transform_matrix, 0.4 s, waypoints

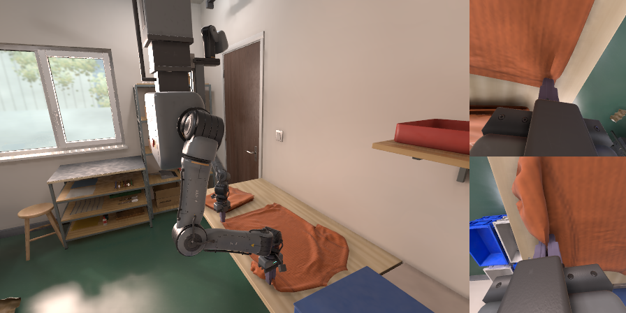R 289 -273 814, 1 0 -100, 100 10 1, 7. L 295 256 815, 1 0 -100, -100 -10 -1, 0. Base. Camera -182 -924 1587, 42 87 -27, 90 -44 -2
right matrix: -0.096 0.995 0.007 0.289 0.995 0.096 0.003 -0.273 0.003 0.007 -1.000 0.814; gripper: 0.007
left matrix: 0.097 -0.995 0.009 0.295 -0.995 -0.097 0.001 0.256 0.000 -0.009 -1.000 0.815; gripper: 0.000
base: 0.000 0.000 0.000

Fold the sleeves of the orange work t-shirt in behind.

right matrix: -0.096 0.995 -0.001 0.286 0.995 0.096 0.001 -0.274 0.001 -0.001 -1.000 0.811; gripper: 0.005
left matrix: 0.096 -0.995 0.003 0.296 -0.995 -0.096 0.001 0.257 0.000 -0.003 -1.000 0.829; gripper: 0.002
